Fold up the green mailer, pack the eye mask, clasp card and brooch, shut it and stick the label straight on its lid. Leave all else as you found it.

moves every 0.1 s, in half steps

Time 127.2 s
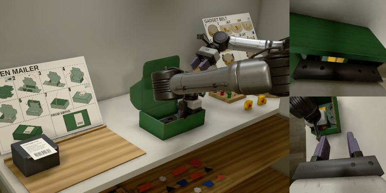C522 R560618628436556447438503578044e664593619 L549665586500600500563500422059e520596513

hold
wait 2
L497476502
L494450506
L485424511
L477410508501500497485
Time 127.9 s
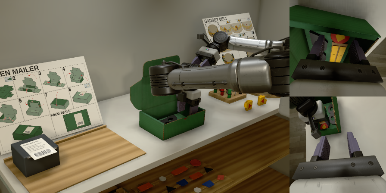C522 R560618628436556447438503578044e664593619 L548656587500600500563500422059e518592513

L471404494507500489500e461450472
L465412471514500480500
L451432450518500476500
L437456437520500475500
L427472433520500475500
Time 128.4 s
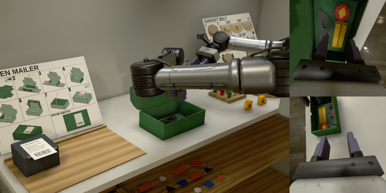C522 R560618628436556447438503578044e664593619 L534634576519597516563500422044e504584494

L425480433519500473500
L425484433519500473500
L422484432518500476500e479502395
L419484435518500476500e487500404
L418484441520500475500e494504416
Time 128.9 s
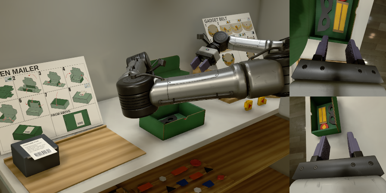C522 R560618628436556447438503578044e664593619 L514629560539587531563499422044e497586464

L413482448520500475500
L408476460518500476500
L406472489518500476500
L409470522520500475500
L419470548518500476500
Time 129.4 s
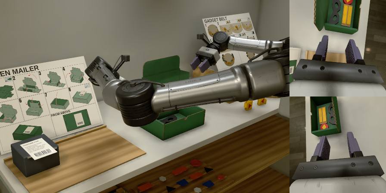C522 R560618628436556447438503578044e664593619 L487622555559565547563499422044e497588458

L432470562518500478500
L461480548511500487500
L487494521
L500500504500498500500
hold
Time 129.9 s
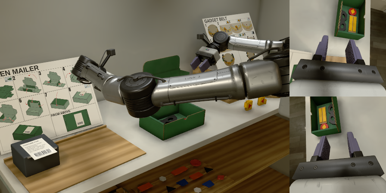C522 R560618628436556447438503578044e664593619 L479618562564557552563499422044e499589473

hold
hold
hold
R481518483502498499500 L521518516e500500504
R462536466503498501490 L542536533499500498490e507514512
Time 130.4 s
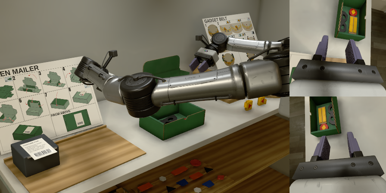C522 R559620627437557447438503578044e663593619 L481620564564557552563499423044e499589473

R456542459 L550542538
R460538463500500500480 L545538534500500500480
R468528472 L534528527
R477518483500500500466 L522518518500500500469
R489508493
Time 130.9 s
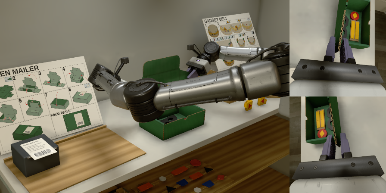C522 R548629618437557447437502578012e655598615 L492629572565556551563498422011e501595477

L503502501
L500500500
R502500499500504500500 L502502499500496500500
R505502493502530499500e545494514 L508502493498470501500
R509502483503556498500e574476525 L514502485499444503500e483498397
